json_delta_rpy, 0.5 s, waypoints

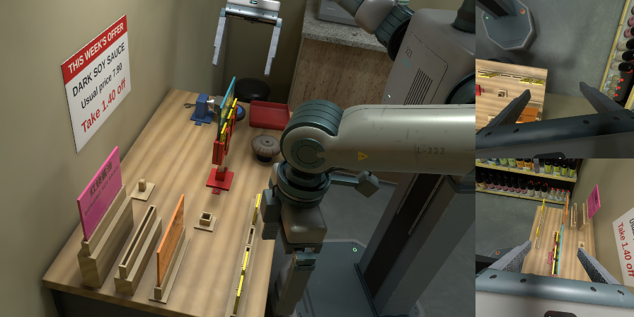R 548 -78 367, 18 56 -81, 95 -30 0, 120. L 544 460 284, 0 0 -100, 0 100 0, 128. Camera 707 827 804, -16 -77 -62, -99 11 11

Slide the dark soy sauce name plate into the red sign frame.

{"right": {"position": {"x": -42.0, "y": -14.0, "z": 16.0}, "rotation": {"roll": 0.0, "pitch": 0.2, "yaw": 0.1}, "grip": 1.00}, "left": {"position": {"x": -0.4, "y": -0.7, "z": 0.4}, "rotation": {"roll": 0.1, "pitch": -0.1, "yaw": 0.0}}}
